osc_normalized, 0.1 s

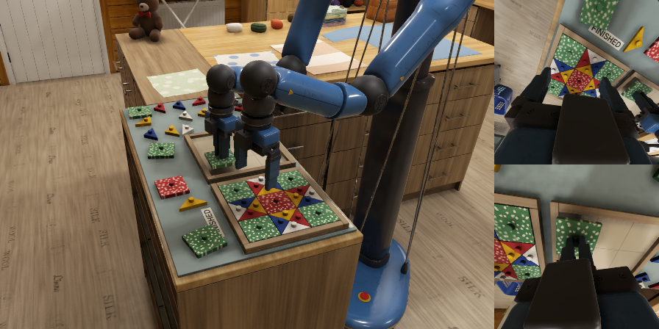R 541 -137 951, 0 0 -100, 0 -100 0, 12. L 632 118 1052, 0 0 -100, 0 -100 0, 94. Base. Camera 1186 752 1610, -54 -65 -54, -77 63 2

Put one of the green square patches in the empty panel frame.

[-0.002, -0.004, -0.022, 0.000, 0.000, 0.000, 0.99, 0.000, 0.000, 0.000, 0.000, 0.000, 0.000, -1.00, 0.000, 0.000, 0.000]
